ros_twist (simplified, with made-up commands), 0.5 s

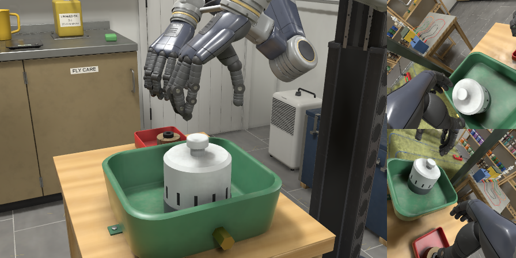R 499 -149 179, 0 0 -100, 97 24 0, 74, tips 15 2 124, 21 92 126, 4 91 126, -13 92 122, -28 93 107. L 633 65 223, -9 13 -99, -80 58 15, 70, tips 15 -4 124, 21 -89 125, 4 -89 125, -12 -90 122, -27 -89 109. Base. Camera 1094 458 415, -68 -64 -36, -68 73 0

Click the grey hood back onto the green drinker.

right_twist: {linear: {x: 0.000, y: 0.002, z: 0.000}, angular: {x: 0.00, y: 0.00, z: 0.00}}
right_gripper: {position: 0.075}
right_thumb: {thumb_x: 0.000, thumb_y: 0.000, thumb_z: 0.000}
right_index: {index_x: 0.000, index_y: 0.000, index_z: 0.000}
right_middle: {middle_x: 0.000, middle_y: 0.000, middle_z: 0.000}
right_ring: {ring_x: 0.000, ring_y: 0.000, ring_z: 0.000}
right_little: {little_x: 0.000, little_y: 0.000, little_z: 0.000}
left_twist: {linear: {x: -0.055, y: 0.138, z: 0.032}, angular: {x: 0.00, y: 0.00, z: 0.00}}
left_gripper: {position: 0.070}
left_thumb: {thumb_x: 0.000, thumb_y: 0.000, thumb_z: 0.000}
left_index: {index_x: 0.000, index_y: 0.000, index_z: 0.000}
left_middle: {middle_x: 0.000, middle_y: 0.000, middle_z: 0.000}
left_ring: {ring_x: 0.000, ring_y: 0.000, ring_z: 0.000}
left_little: {little_x: 0.000, little_y: 0.000, little_z: 0.000}
cmd_vel: {linear: {x: 0.000, y: 0.000}, angular: {z: 0.000}}
